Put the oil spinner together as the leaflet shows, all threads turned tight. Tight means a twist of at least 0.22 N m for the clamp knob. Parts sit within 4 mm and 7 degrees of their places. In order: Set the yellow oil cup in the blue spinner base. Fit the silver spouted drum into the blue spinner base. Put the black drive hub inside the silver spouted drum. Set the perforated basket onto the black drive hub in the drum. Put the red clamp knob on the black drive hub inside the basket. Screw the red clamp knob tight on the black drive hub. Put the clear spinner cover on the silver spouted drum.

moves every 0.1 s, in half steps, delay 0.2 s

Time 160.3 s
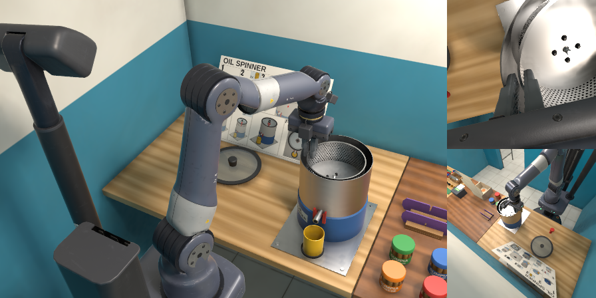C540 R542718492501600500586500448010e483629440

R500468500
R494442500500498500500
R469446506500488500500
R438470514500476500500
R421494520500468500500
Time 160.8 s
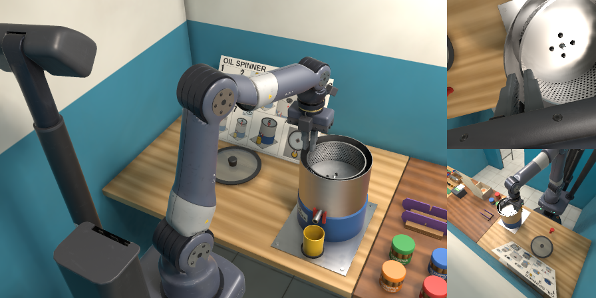C540 R540710493501600500586500450010e481628438

R415514520500464500500
R415526520500464500500
R414530521500464500500
R414534521499464501500
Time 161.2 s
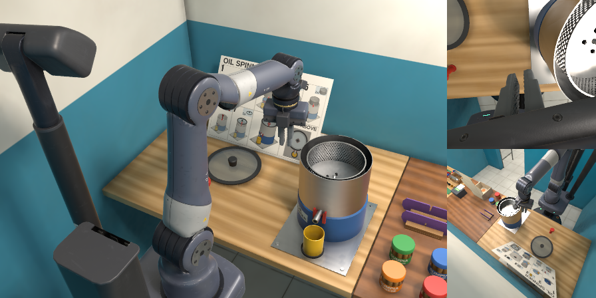C540 R523710497501600500596499472010e473626435

R415534520500464503500
R415534520501464501500
R415536520500464500500
R414538521500464500500
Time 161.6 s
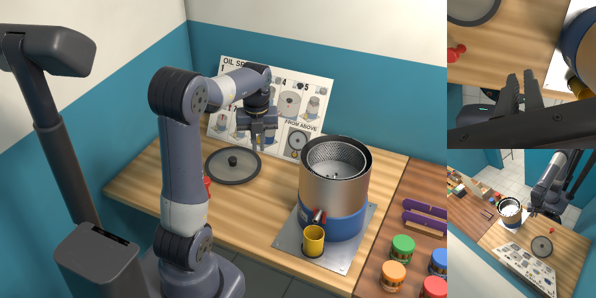C540 R505718501501600500600499499010e468625434

R414540521500466503500
R414542521500464503500
R415542520501464501500
R415546520500464500500
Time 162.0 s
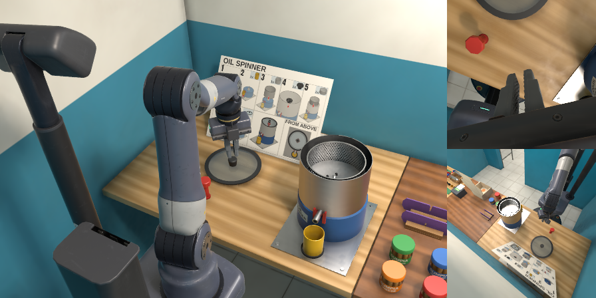C540 R486726506501600500597499525010e465625436

R421550520499468501500
R439548516500476503500
R462540507501484501500
R483524503501492501500
